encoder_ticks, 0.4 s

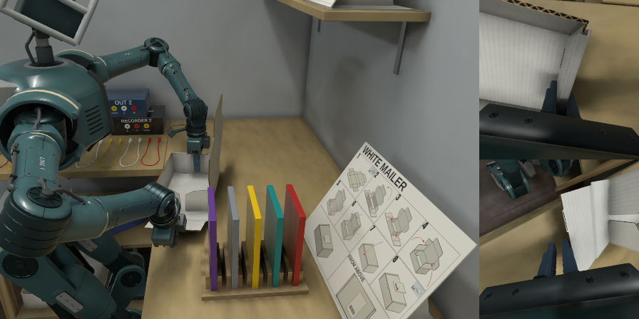R joints 85 83 -116 134 -99 41 -117, 305 -217 29, 14 48 -87, 23 83 50, 12. L joints 102 40 -124 111 89 -61 54, 409 173 29, 1 -1 -100, 26 97 -1, 9. Torso joints 383. Base. Camera 294 -1061 664, 19 88 -44, 98 -20 2
3018,2994,726,3575,916,2513,718,12,3204,2503,637,3316,3058,1349,2662,9,383,0,0,2048

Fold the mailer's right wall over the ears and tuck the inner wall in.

3051,3007,768,3606,971,2551,723,37,3201,2502,636,3314,3059,1351,2660,7,383,0,0,2048
